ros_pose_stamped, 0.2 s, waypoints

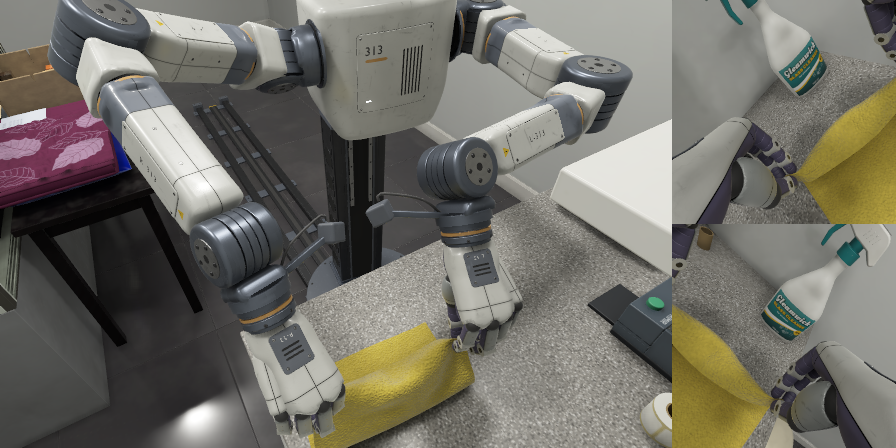R 643 -334 963, 1 0 -100, 97 24 1, 0, tips 15 39 125, 21 53 125, 4 52 125, -12 47 122, -28 49 109. L 625 -133 963, 1 0 -100, -99 11 -1, 0, tips 15 -39 125, 21 -54 126, 4 -53 125, -12 -48 122, -28 -50 109. Base. Camera 853 -360 1443, -71 21 -68, 33 94 -5
right_pose: {position: {x: 0.6430, y: -0.3336, z: 0.9634}, orientation: {x: 0.616, y: 0.788, z: 0.003, w: 0.004}}
right_gripper: {position: 0.0000}
right_thumb: {thumb_x: 0.0147, thumb_y: 0.0389, thumb_z: 0.1247}
right_index: {index_x: 0.0212, index_y: 0.0532, index_z: 0.1255}
right_middle: {middle_x: 0.0038, middle_y: 0.0522, middle_z: 0.1254}
right_ring: {ring_x: -0.0125, ring_y: 0.0468, ring_z: 0.1220}
right_little: {little_x: -0.0279, little_y: 0.0494, little_z: 0.1092}
left_pose: {position: {x: 0.6249, y: -0.1330, z: 0.9633}, orientation: {x: -0.669, y: 0.744, z: -0.004, w: 0.004}}
left_gripper: {position: 0.0000}
left_thumb: {thumb_x: 0.0148, thumb_y: -0.0387, thumb_z: 0.1246}
left_index: {index_x: 0.0209, index_y: -0.0539, index_z: 0.1258}
left_middle: {middle_x: 0.0038, middle_y: -0.0529, middle_z: 0.1248}
left_ring: {ring_x: -0.0125, ring_y: -0.0477, ring_z: 0.1219}
left_little: {little_x: -0.0280, little_y: -0.0500, little_z: 0.1092}
base: {forward: 0.0000, left: 0.0000, turn_left: 0.000}

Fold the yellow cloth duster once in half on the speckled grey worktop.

right_pose: {position: {x: 0.6119, y: -0.3351, z: 0.9537}, orientation: {x: 0.616, y: 0.787, z: 0.004, w: 0.005}}
right_thumb: {thumb_x: 0.0150, thumb_y: 0.0403, thumb_z: 0.1243}
right_index: {index_x: 0.0211, index_y: 0.0519, index_z: 0.1251}
right_middle: {middle_x: 0.0039, middle_y: 0.0522, middle_z: 0.1253}
right_little: {little_x: -0.0278, little_y: 0.0494, little_z: 0.1092}
left_pose: {position: {x: 0.5949, y: -0.1345, z: 0.9538}, orientation: {x: -0.669, y: 0.743, z: -0.004, w: 0.004}}
left_thumb: {thumb_x: 0.0152, thumb_y: -0.0398, thumb_z: 0.1239}
left_index: {index_x: 0.0208, index_y: -0.0528, index_z: 0.1255}
left_middle: {middle_x: 0.0038, middle_y: -0.0530, middle_z: 0.1252}
left_ring: {ring_x: -0.0125, ring_y: -0.0480, ring_z: 0.1219}
